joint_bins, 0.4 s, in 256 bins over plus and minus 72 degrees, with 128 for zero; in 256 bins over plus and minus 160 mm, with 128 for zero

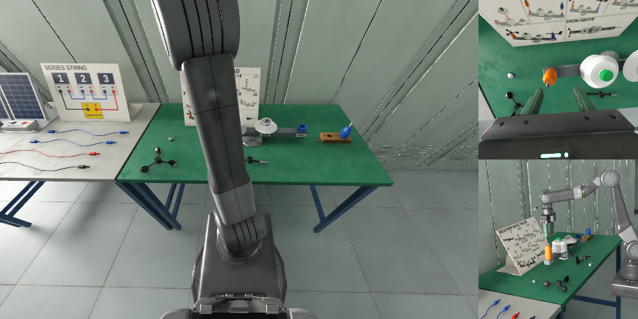R joints -24 26 70 0 83 26, 542 146 224, 0 0 -100, -3 -100 0, 60. Torso joints 350. Base. Head 0 50. Camera -92 1 588, 64 0 -77, 0 -100 0

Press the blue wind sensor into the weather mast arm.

146 123 134 127 126 115 139 128 128 128 128 128 128
